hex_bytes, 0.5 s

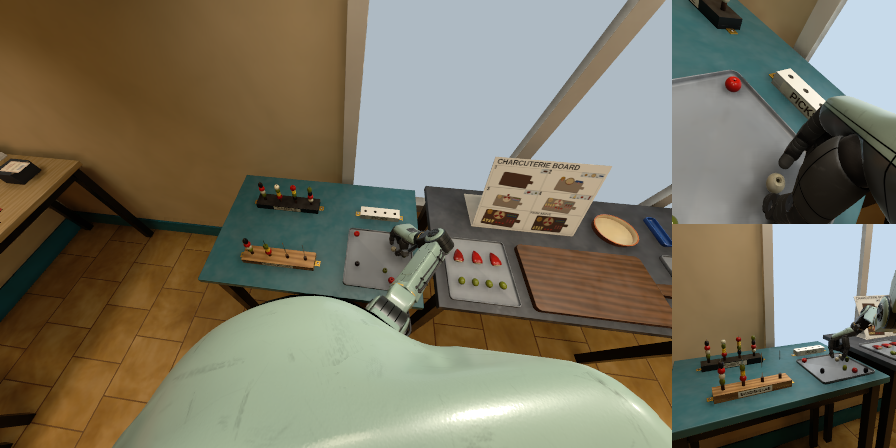R 249 895 490, -13 99 -4, -27 0 96, 19, tips 19 30 148, 20 83 150, 8 52 90, -13 48 79. Base. Camera 927, 0 83 56, 100 0 0

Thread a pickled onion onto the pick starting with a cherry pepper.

7F6803849800800800DB87FE8238008027C57F4800800800800800800800800800
